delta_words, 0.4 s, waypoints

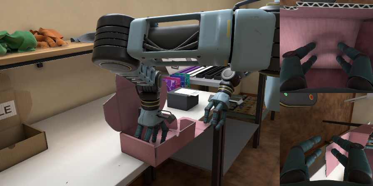R 267 422 900, -48 71 -52, -48 -71 -52, 24, tips 19 -20 131, 19 20 131, -19 20 131, -19 -20 131. L 20 411 735, 0 100 0, -66 0 -75, 49, tips 19 33 131, 19 -32 131, -19 -32 131, -19 33 131. Base. Camera 428, -2 30 96, 100 5 0

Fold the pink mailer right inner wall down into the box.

R left 19 up 38 near 18 tipaway 0 open 1t500500500i500500500m500500500r500500500 L left 1 down 8 near 1 tipaway 0 open 2t500501500i500498501m500496501r500500500 B500500500
